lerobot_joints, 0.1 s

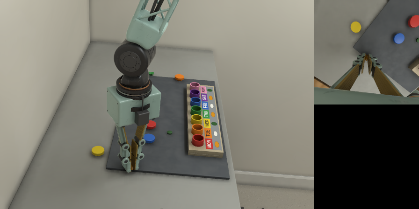R joints -23 38 122 0 20 47, 620 247 34, 0 0 -100, -42 -91 0, 11. Torso joints 145. Base. Camera 103 904 766, 47 -70 -54, -80 -59 7
{"j1.pos": -22.6, "j2.pos": 37.8, "j3.pos": 121.9, "j4.pos": 0.4, "j5.pos": 20.1, "j6.pos": 47.0, "grip.pos": 6, "t1.pos": 144.5, "forward.pos": 0.0, "left.pos": 0.0, "turn_left.pos": 0.0}

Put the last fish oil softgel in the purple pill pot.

{"j1.pos": -22.5, "j2.pos": 36.7, "j3.pos": 121.8, "j4.pos": 0.3, "j5.pos": 21.3, "j6.pos": 48.3, "grip.pos": 5, "t1.pos": 144.5, "forward.pos": 0.0, "left.pos": 0.0, "turn_left.pos": 0.0}
